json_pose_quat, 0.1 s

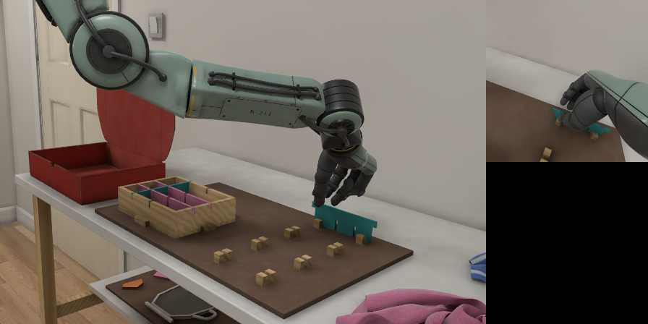R 570 -356 75, 19 36 -91, 94 -35 6, 17, tips 19 38 148, 31 74 150, 8 74 150, -14 48 80. Camera -360 -644 375, 87 44 -24, 46 -89 3
{"arm": {"position": [0.570, -0.356, 0.075], "rotation": [0.096, -0.799, -0.563, -0.187], "gripper": 0.017, "thumb": [0.019, 0.038, 0.148], "index": [0.031, 0.074, 0.150], "middle": [0.008, 0.074, 0.150], "ring": [-0.014, 0.048, 0.080]}}

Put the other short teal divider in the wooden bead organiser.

{"arm": {"position": [0.570, -0.356, 0.061]}}
